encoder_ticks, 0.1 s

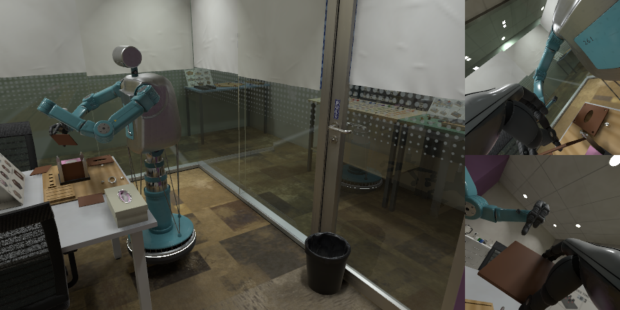R joints 69 43 -91 96 41 21 37, 514 -17 993, 24 79 -57, 39 46 80, 93, tips 15 -6 125, 21 103 125, 4 102 125. L joints 64 19 -33 81 105 -94 -56, 463 44 1078, -15 -39 -91, 31 86 -42, 30, tips 15 -24 124, 21 -69 125, 4 -69 126. Torso joints 323. Base. Camera 530 2005 1517, -46 -82 -34, -87 49 -2
2828,2542,1018,3138,2512,2283,2465,93,15,-6,125,21,103,125,4,102,125,2772,2263,1667,2972,3241,975,1407,30,15,-24,124,21,-69,125,4,-69,126,323,0,0,2048

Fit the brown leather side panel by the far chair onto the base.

2854,2507,955,3042,2423,2483,2511,79,16,17,127,21,89,128,5,93,126,2773,2263,1667,2972,3242,975,1408,30,15,-24,124,21,-69,125,4,-70,126,322,0,0,2048
